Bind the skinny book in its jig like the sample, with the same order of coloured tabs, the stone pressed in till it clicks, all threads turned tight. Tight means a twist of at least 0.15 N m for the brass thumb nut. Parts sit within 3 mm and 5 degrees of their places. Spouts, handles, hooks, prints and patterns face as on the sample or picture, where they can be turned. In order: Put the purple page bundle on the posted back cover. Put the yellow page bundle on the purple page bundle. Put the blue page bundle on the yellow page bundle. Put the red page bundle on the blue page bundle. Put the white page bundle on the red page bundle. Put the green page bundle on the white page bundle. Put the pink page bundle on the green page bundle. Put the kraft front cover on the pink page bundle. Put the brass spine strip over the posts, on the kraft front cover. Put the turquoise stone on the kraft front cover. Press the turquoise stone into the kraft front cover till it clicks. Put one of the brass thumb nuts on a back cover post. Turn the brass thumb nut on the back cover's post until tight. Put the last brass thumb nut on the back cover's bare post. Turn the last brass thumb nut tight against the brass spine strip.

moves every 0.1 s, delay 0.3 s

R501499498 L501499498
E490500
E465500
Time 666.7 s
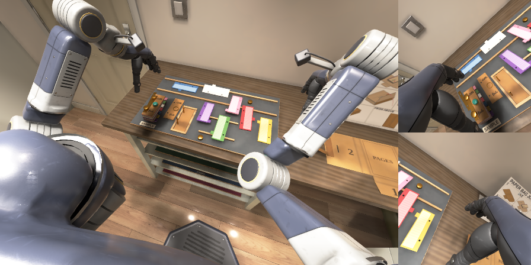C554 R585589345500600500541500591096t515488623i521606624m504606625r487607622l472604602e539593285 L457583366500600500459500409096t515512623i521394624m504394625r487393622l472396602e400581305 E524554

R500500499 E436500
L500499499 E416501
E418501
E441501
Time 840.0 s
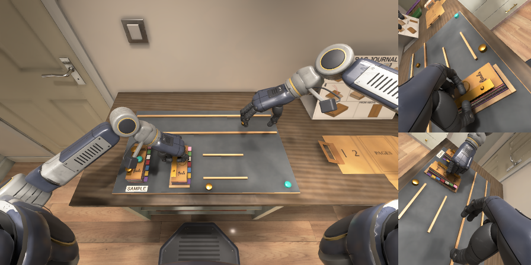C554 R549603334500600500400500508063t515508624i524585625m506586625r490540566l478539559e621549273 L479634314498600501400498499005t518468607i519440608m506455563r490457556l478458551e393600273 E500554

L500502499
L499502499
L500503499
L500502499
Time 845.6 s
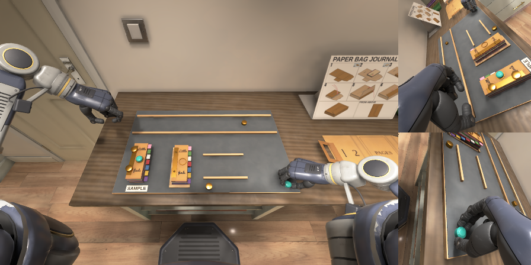C554 R580641296500600501413500550018t515528625i524561626m506562626r490540566l479539560e624557219 L427602334500600500400500491013t517472606i517433607m506456574r490460566l479461560e381581268 E500554

Rt501510497i499497498r500500497
R500497499t501510497i499496498m500494497r500500497l501501498
R500491499l501500498
R500483499r500500497l500500498e499487499
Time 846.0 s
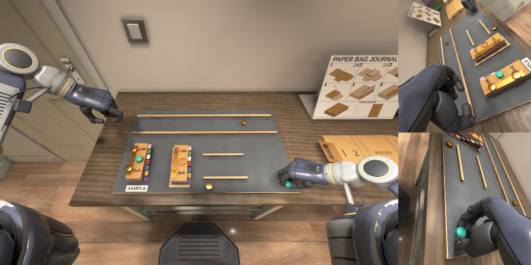C554 R580641296500600501413500550016t515530624i523561625m506561625r490540564l479539557e624557219 L427602334500600500400500491013t517472606i517433607m506456574r490460566l479461560e381581268 E500554

R500475499t500511497i500495499m499494498r500500497l500500498e498482498
R493471500l500500498e498479499
R480470502r500501497l500501498
R465477506t501512497l500501498
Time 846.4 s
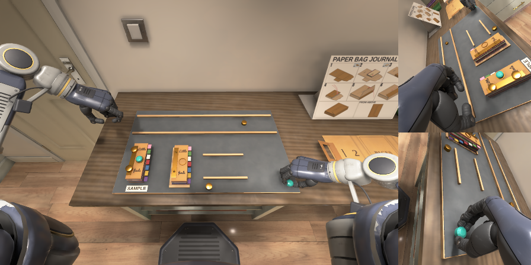C554 R580636296500600501413500550015t516530624i523561625m507560625r490540560l479540555e623554218 L427603334500600500400500491013t517472606i517433607m506456574r490460566l479461560e380581268 E500554

R453489509499500500500e508481538
R446498510m500493497r500501499l500501499e507478558
R447500509t501513497i499494498l500501499e503480562
R467499504t501514496m500492497r499501499
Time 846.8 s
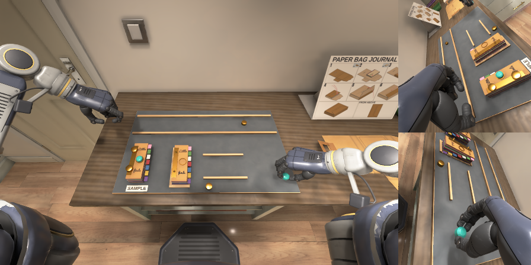C554 R569626298500600500413500550015t515531624i524560625m506561625r490541557l478541552e623545222 L427603334500600500400500491013t517472606i517433607m506456574r490460566l479461560e381581268 E500554

R488499500r499501499
R500500498501501501500
hold
R501500499
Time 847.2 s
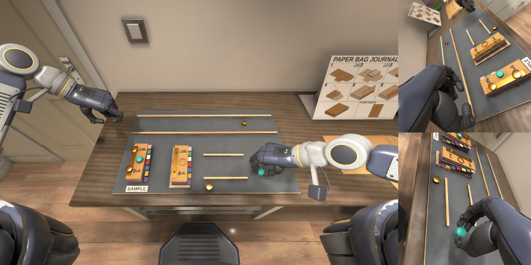C554 R552625301501600499413501550015t515531624i524560625m506561625r490542556l478542551e625537243 L427603334500600500400500491013t517472606i517433607m506456574r490460566l479461560e381581267 E500554

R498500504500497500500
R495500511500492500500
R490499521500486500500
R482499530500479500500
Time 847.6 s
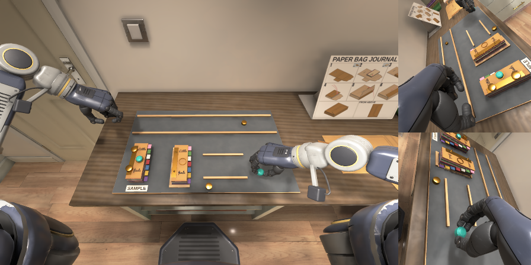C554 R551626301500600500413500550015t515531624i524560625m506561626r490542556l478542551e625538244 L427602334500600500400500491013t517472606i517433607m506456574r490460566l479461560e380581268 E500554

R470499530500477500500e492522560
R459499522500481500500e484512562 Le499497499
R451499512501486500500e478504558
R448499502501492500500e474497552
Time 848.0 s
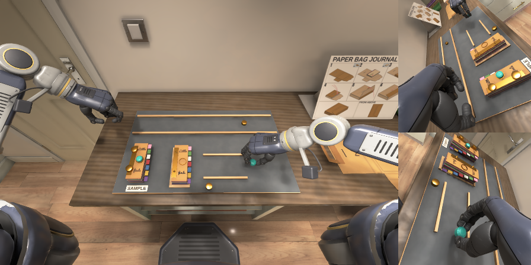C554 R545625312500600500404500527015t515531624i524560625m506561626r490542556l478542551e626546256 L427602334500600500400500491013t517472606i517433607m506456574r490460566l479461560e380581268 E500554

R447499496500495500500e469492549
R446499495500496501500e463491547
R446499496501497501500e458491544
R447499495501497501500e457493539
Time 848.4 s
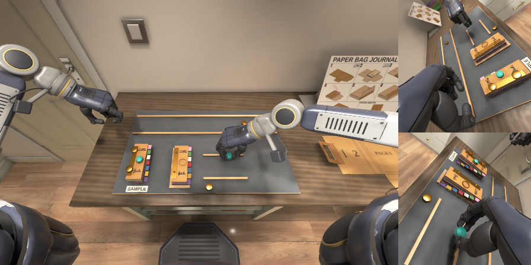C554 R521626316500600500400500508015t515531624i524560625m506561626r490542556l478542551e613548286 L427603333500600500400500491013t517472606i517433607m506456574r490460566l479461560e380581267 E500554

R449500495500497501500e454495535
R451501495500497500500e455496530
R461504496501497500500e462500522
R476508497
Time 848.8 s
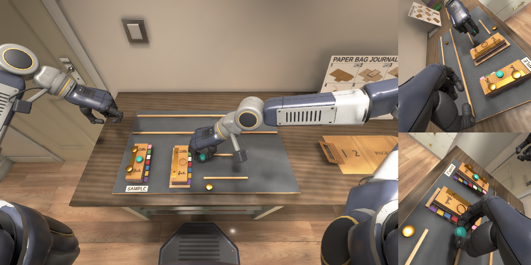C554 R501625314500600500400500503015t515531624i524560625m506561626r490542556l478542551e600544300 L427603333500600500400500491013t517472606i517433607m506456574r490460566l479461560e380581267 E500554

R490508498
R498504498
hold
R502500499
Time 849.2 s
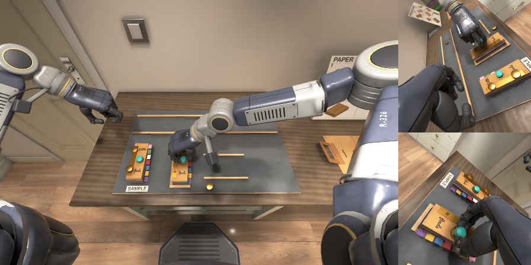C554 R486628314500600500400500500015t515531624i524560625m506561626r490542556l478542551e583543310 L427603333500600500400500491013t517472606i517433607m506456574r490460566l479461560e381581267 E500554

hold
hold
hold
hold
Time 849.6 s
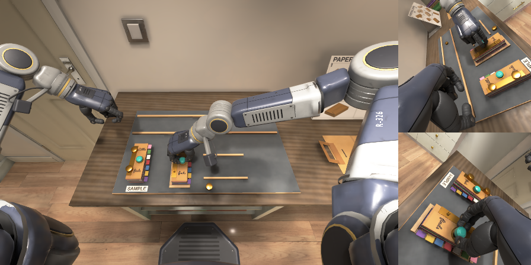C554 R486629314500600500400500500015t515531624i524560625m506561626r490542556l478542551e582544311 L427602333500600500400500491013t517472606i517433607m506456574r490460566l479461560e381581267 E500554

R502499499
hold
hold
hold
R500502499500499500500
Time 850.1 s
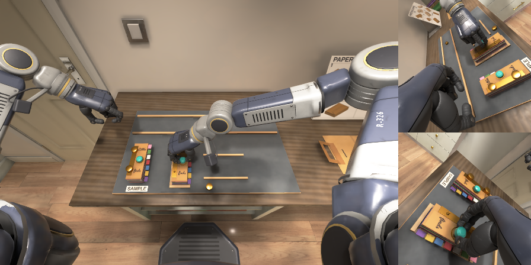C554 R486628314500600500400500500015t515531624i524560625m506561626r490542556l478542551e582544311 L427603333500600500400500491013t517472606i517433607m506456574r490460566l479461560e381581267 E500554

R500504499
R500505499
R501504499
hold
hold
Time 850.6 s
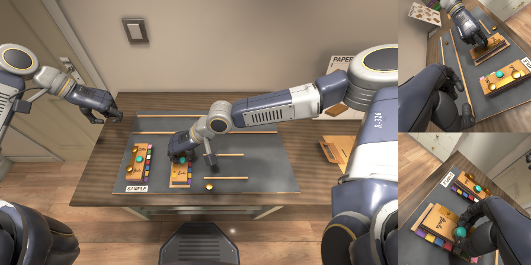C554 R486630314500600500400500499015t515531624i524560625m506561626r490542556l478542551e582546311 L427603333500600500400500491013t517472606i517433607m506456574r490460566l479461560e381581267 E500554

hold
Lt504499501i500497502m500500502
Lt525486503i499479509m499501515r500501505l500500501
Lt543468496i500452507m497472545r498491534l500500514
Lt544451482i506437492m497419544r494449554l492478540
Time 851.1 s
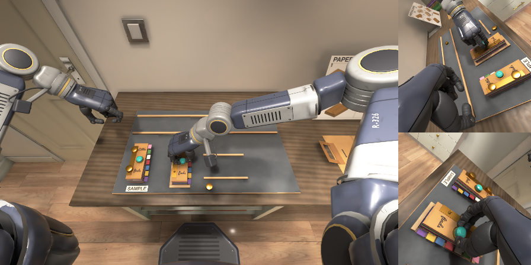C554 R486631314500600500400500499015t515531624i524560625m506561626r490542556l478542551e582546311 L427603333500600500400500491013t518472606i517432608m506456574r490460566l479461560e381581267 E500554

Lt522444470i508448481m499399514r493405531l481435536
Lt496451468i509472483m501424486r495412501l479424513
Lt487471480i505490491r498450482l487443488
Rt502513496i498494498m499491496r500501500 Lt490489493i501501501m500493494l497481490
